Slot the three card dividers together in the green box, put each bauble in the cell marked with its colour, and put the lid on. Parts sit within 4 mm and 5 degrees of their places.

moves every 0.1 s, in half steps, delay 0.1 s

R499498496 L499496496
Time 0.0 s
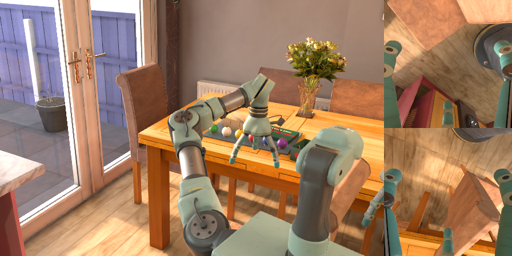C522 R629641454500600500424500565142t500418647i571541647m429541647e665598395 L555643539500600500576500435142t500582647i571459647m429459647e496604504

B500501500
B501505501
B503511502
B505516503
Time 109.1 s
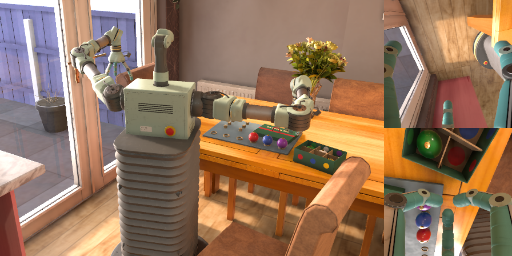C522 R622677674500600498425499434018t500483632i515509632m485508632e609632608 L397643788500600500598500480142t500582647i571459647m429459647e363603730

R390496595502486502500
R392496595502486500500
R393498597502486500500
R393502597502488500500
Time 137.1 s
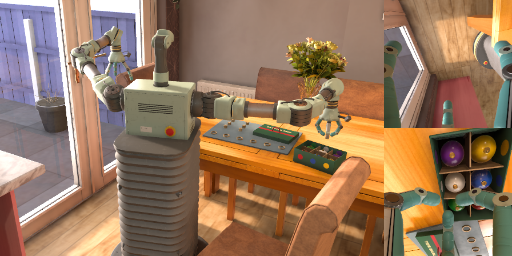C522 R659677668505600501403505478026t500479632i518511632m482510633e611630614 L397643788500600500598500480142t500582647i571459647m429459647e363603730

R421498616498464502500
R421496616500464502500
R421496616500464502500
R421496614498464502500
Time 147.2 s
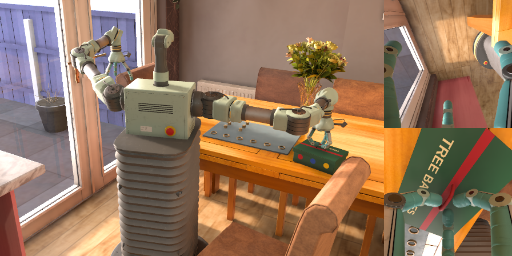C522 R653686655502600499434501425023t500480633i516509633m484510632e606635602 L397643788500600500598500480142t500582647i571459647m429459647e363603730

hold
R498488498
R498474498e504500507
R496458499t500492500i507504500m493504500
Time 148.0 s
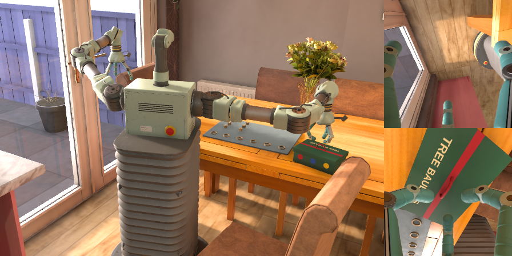C522 R651675655502600500434501425048t500467634i528516634m473516634e606632601 L397643788500600500598500480142t500582647i571459647m429459647e363603730

R456388492e489426488
R456394494e488420490
R463410497e489430494
R473438497e491448498
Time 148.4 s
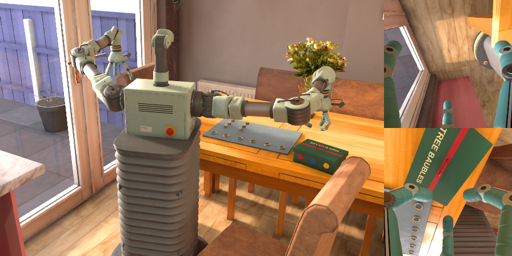C522 R644659654503600499433501425050t500467634i529516634m471516634e604621599 L397643788500600500598500480142t500582647i571459647m429459647e363603730

R485464499
hold
hold
hold
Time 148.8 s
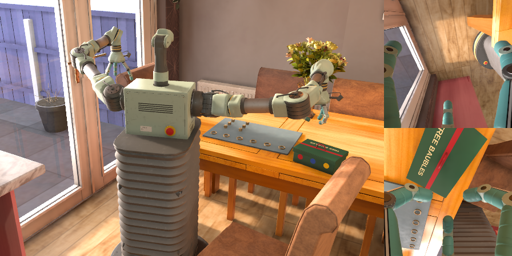C522 R643655654502600499434501425050t500467634i529516634m471516634e603617599 L397643788500600500598500480142t500582647i571459647m429459647e363603730

hold
hold
hold
hold
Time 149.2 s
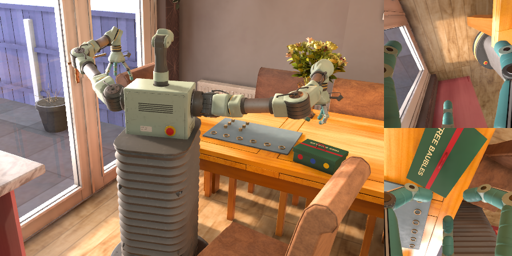C522 R643655654502600499434501425050t500467634i529516634m471516634e603617599 L397643788500600500598500480142t500582647i571459647m429459647e363603730

hold
hold
hold
hold
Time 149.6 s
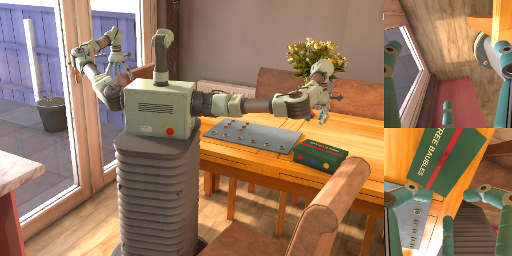C522 R643655654502600499434501425050t500467634i529516634m471516634e603617599 L397643788500600500598500480142t500582647i571459647m429459647e363603730

done
